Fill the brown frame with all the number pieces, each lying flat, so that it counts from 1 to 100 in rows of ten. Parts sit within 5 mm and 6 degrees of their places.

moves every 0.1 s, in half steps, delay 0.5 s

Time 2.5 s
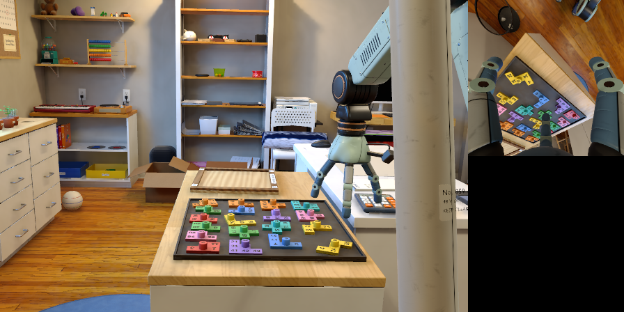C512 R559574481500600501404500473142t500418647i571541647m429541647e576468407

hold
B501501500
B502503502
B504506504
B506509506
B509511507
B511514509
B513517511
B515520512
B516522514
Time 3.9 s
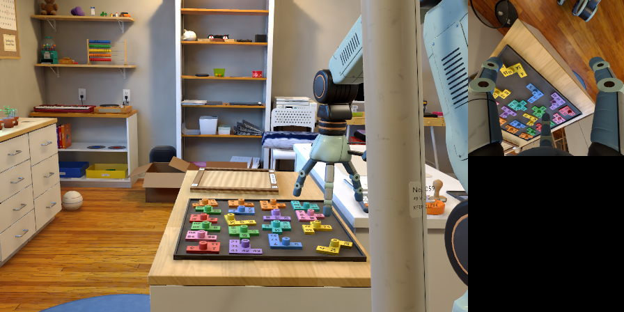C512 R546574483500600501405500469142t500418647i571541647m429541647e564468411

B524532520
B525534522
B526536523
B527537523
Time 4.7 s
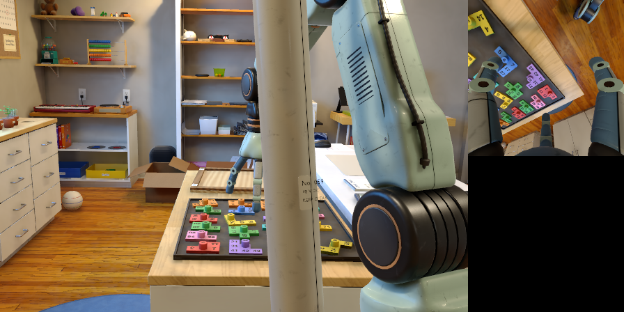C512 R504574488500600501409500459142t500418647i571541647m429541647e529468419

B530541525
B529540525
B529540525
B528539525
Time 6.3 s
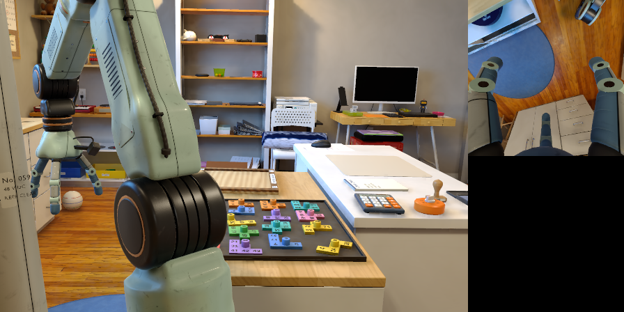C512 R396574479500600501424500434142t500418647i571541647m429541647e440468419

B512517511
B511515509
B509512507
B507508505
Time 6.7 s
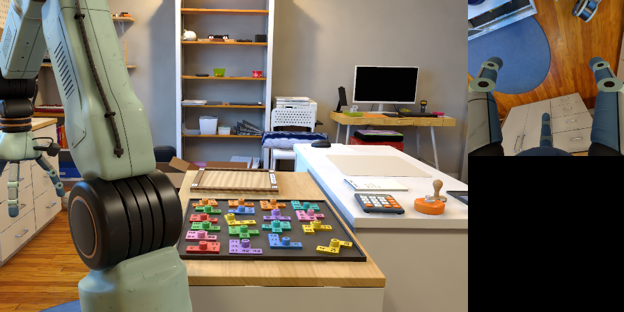C512 R377574474500600501428500431142t500418647i571541647m429541647e425468417

B504505504
B502503502
B503502500
B511504498
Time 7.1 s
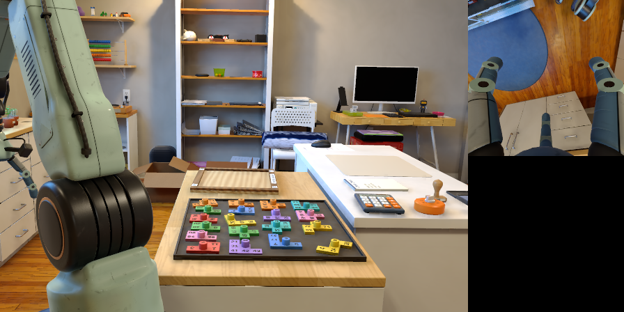C512 R366574471500600501430500429142t500418647i571541647m429541647e416468415

B523508495
B534513493
B544516491
B552519490
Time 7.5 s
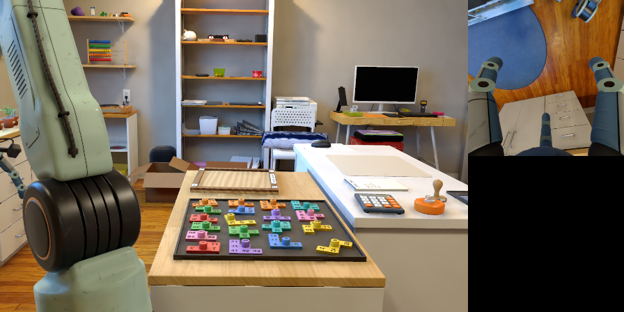C512 R363574470500600501431500428142t500418647i571541647m429541647e414468415

B557521489
B559521488
B559521488
B557521488
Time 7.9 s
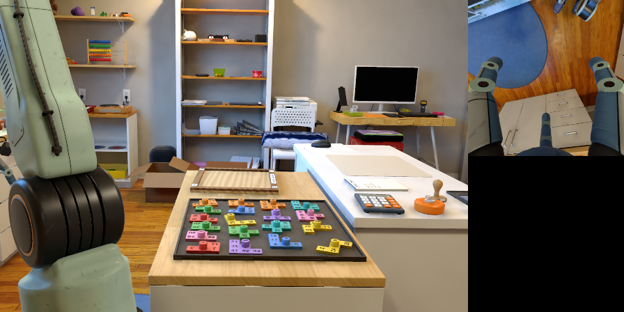C512 R353574475500600501430500429142t500418647i571541647m429541647e402468421

B551519489
B544516491
B536512493
B525509495
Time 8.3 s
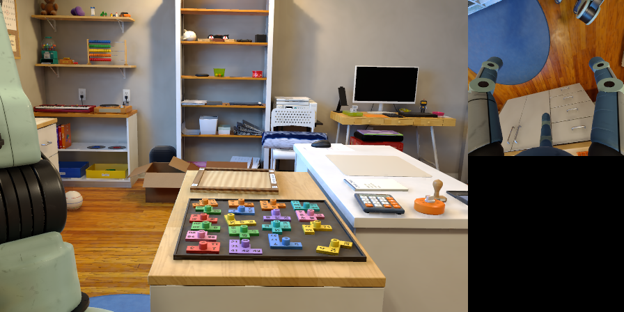C512 R332574489500600501427500432142t500418647i571541647m429541647e378468434

B513505497
B505501498
B506496496
B514493492
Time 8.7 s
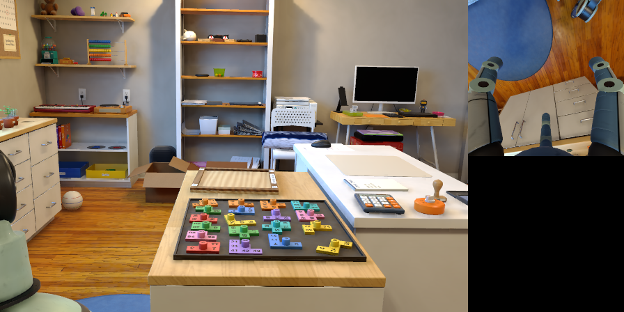C512 R313574502500600501425500434142t500418647i571541647m429541647e359468444

B524489487
B533486483
B540483479
B545480475
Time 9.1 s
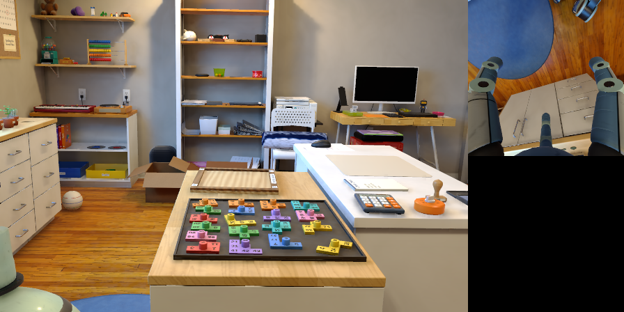C512 R310574505500600501424500435142t500418647i571541647m429541647e356468447

B551477472
B555476470
B558474468
B561472466
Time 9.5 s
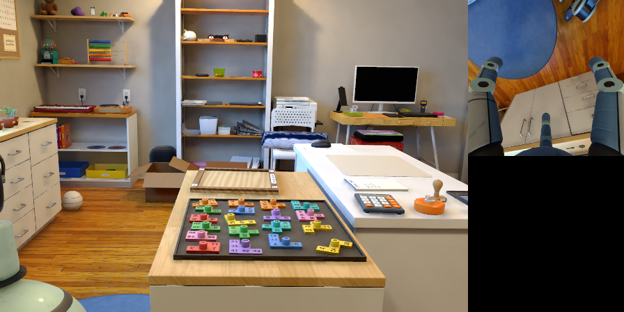C512 R310574520500600501422500438142t500418647i571541647m429541647e353468462

B562471465
B563471464
B563471465
B561472466
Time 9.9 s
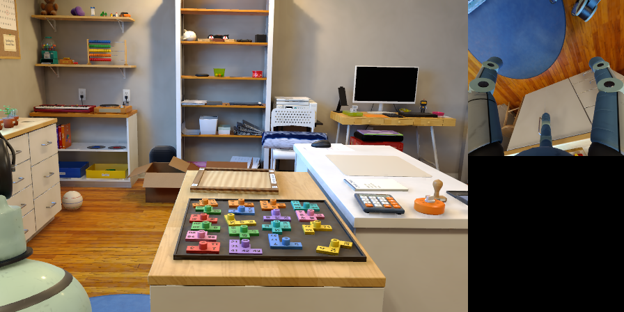C512 R312574550500600501417500445142t500418647i571541647m429541647e350468489

B558473468
B554475470
B549478473
B544480476
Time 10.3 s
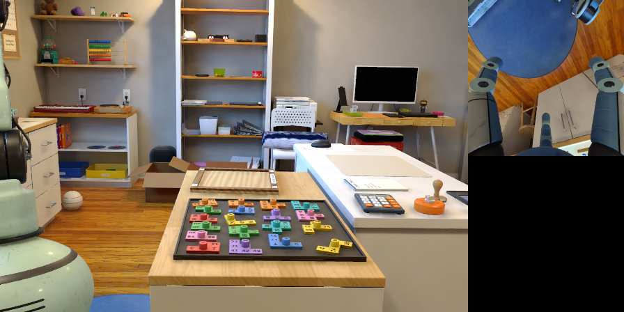C512 R318574585500600501411500454142t500418647i571541647m429541647e349468520

B538483479
B531486482
B523490487
B515494492
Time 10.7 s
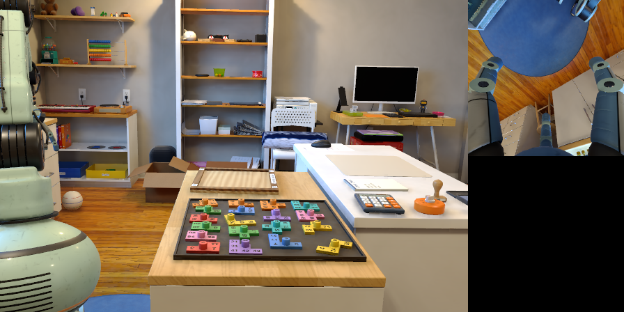C512 R327574617500600501407500463142t500418647i571541647m429541647e352468548

B507497496
hold
hold
hold
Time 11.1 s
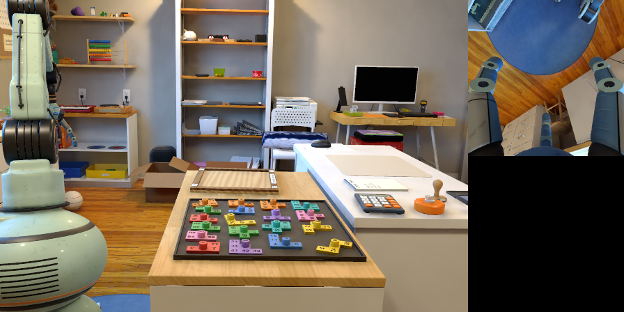C512 R334574636500600500405500469142t500418647i571541647m429541647e354468564

hold
hold
hold
hold
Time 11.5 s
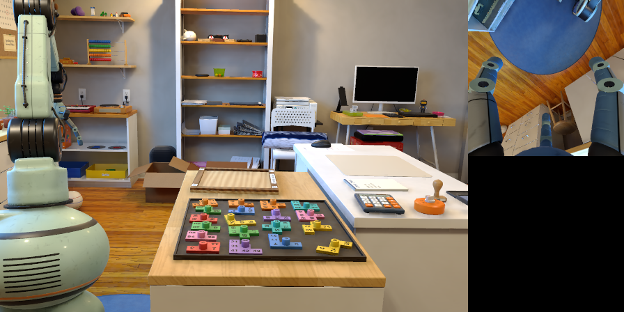C512 R335574639500600501405500470142t500418647i571541647m429541647e355468566

B499497500
B496489500
B493481500
B492476500
B492475500
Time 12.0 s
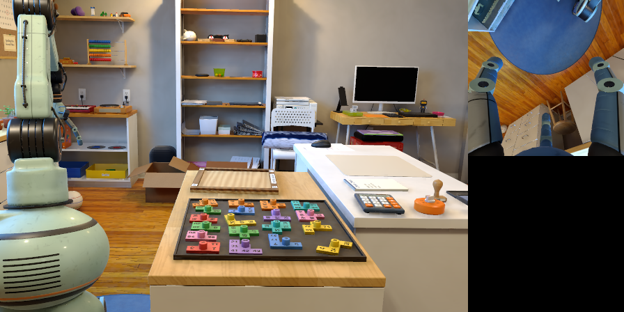C512 R335574639500600501405500470142t500418647i571541647m429541647e355468566

B493479500
B496487500
hold
hold
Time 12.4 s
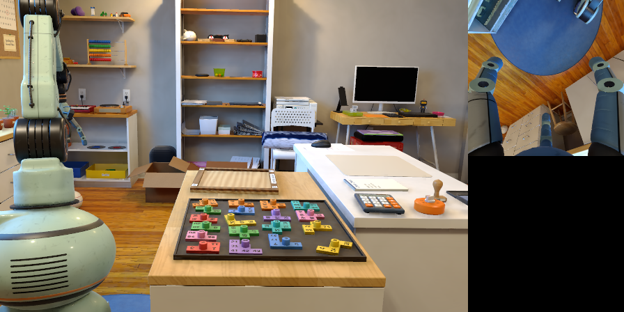C512 R343574639500600501405500470142t500418647i571541647m429541647e362468566

hold
hold
hold
hold
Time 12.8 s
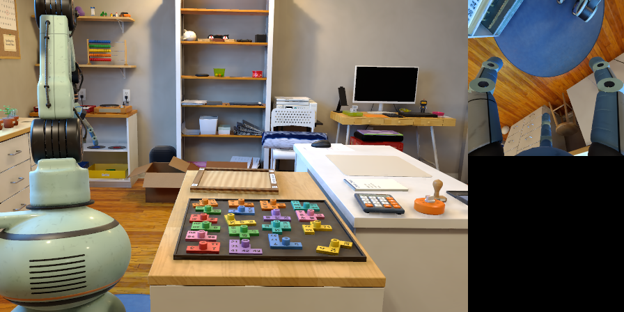C512 R350574639500600501405500470142t500418647i571541647m429541647e369468566

hold
R500492500e500492500
R500476500e501476497
R500460500e501464497
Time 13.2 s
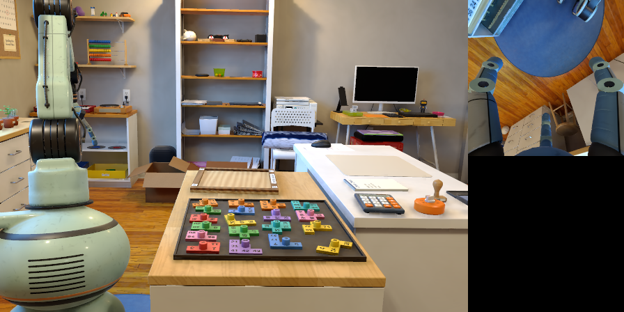C512 R349574639500600501405500470142t500418647i571541647m429541647e368468566

R500456500e501460497
R500460500e500462500
R500472500e499466503
R500488500
hold
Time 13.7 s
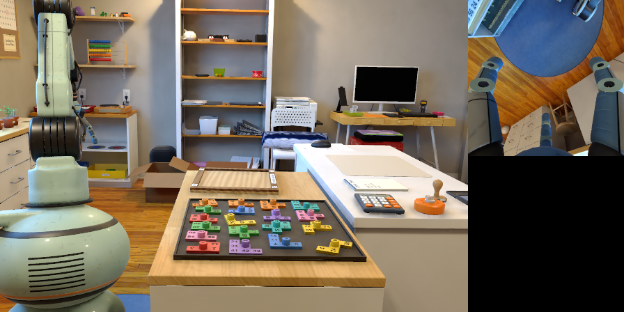C512 R349570639500600501405500470142t500418647i571541647m429541647e369463565

hold
R500498500
hold
R502500499t500505500i495497500m505497500
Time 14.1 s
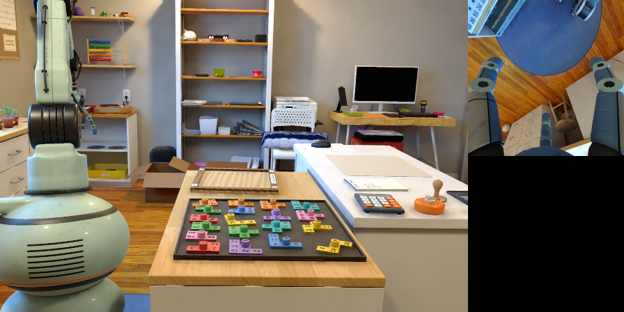C512 R349563639500600501405500470142t500418647i571541647m429541647e369457566

R515502490500504500500t500512500i490494500m510494500
R535506481500506500500t500511500i490494500m510494500
R557510467502510499500t500509499i491495499m509495499
R575512457502514499500t500506500i491495500m509495500
